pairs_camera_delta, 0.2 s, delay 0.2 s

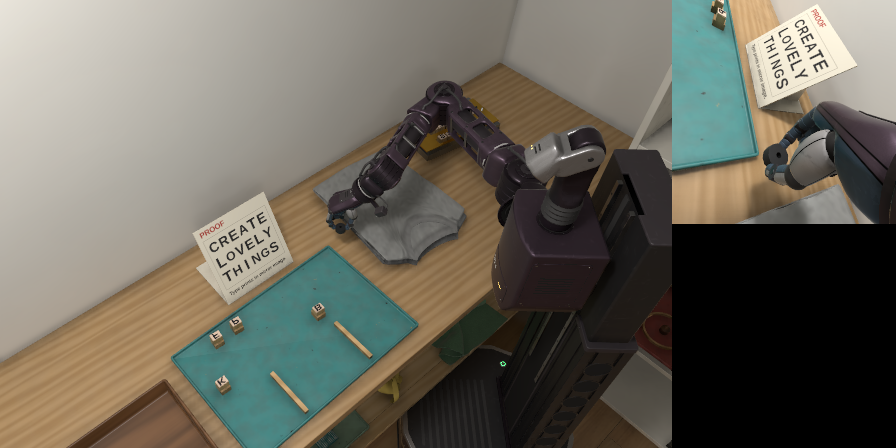R 12 5 1506, -1 65 76, -100 -3 1, 11, tips 13 23 105, 12 56 105, 6 38 54, -8 35 49, -18 35 44. Base. Camera 1246, 1 -65 -76

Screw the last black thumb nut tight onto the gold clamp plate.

position x=+64 y=-86 z=+74 rotation rx=-0.1 ry=+4.2 rz=+4.5 grip=-11 thumb thumb_x=+1 thumb_y=+7 thumb_z=-1 index index_x=+1 index_y=-8 index_z=-2 middle middle_x=+0 middle_y=+0 middle_z=+0 ring ring_x=+0 ring_y=-1 ring_z=+1 little little_x=+1 little_y=-1 little_z=+0 | base forward=+0 left=+0 turn_left=+0.0
